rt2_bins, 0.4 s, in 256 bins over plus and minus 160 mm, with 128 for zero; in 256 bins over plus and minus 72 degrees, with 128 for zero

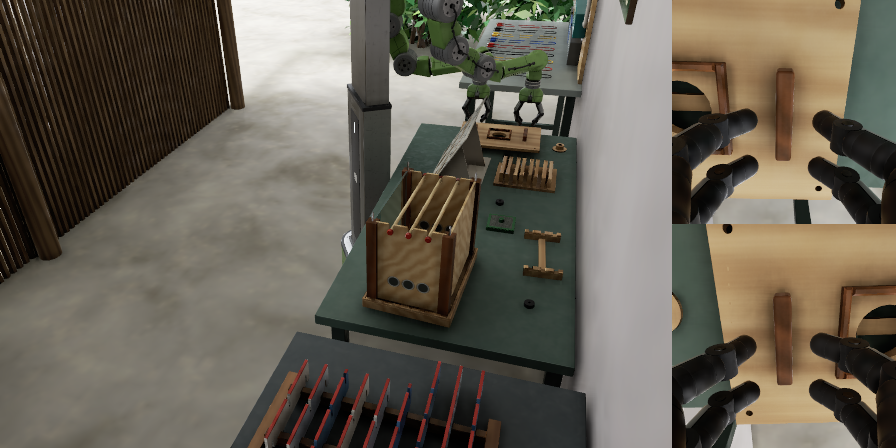R 554 -27 103, 0 0 -100, -87 49 0, 35, tips 18 -26 146, 18 26 147, -18 26 147, -18 -26 147. L 372 76 103, 0 0 -100, -87 49 0, 36, tips 18 26 147, 18 -26 147, -18 -26 147, -18 26 147. Base. Camera -636 -2135 1085, 14 83 -54, 98 -19 -4

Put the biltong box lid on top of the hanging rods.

0 128 128 121 128 128 128 182 128 128 128 128 128 128 128 128 128 128 128 128 128 128 120 128 128 128 182 128 128 128 128 128 128 128 128 128 128 128 128 128 128 128
